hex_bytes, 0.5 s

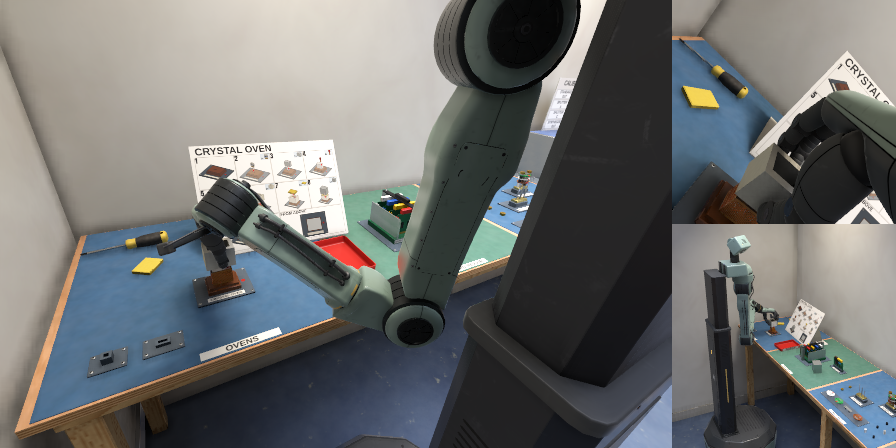R -240 377 579, -5 94 34, -51 -31 80, 46, tips 20 18 149, 31 84 150, 8 83 150, -13 52 67. Base. Camera 483, 3 46 89, 100 -6 0

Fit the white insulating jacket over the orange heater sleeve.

80E7E58577FC7F47F8BAB800800800800800800800800800800800800800800800
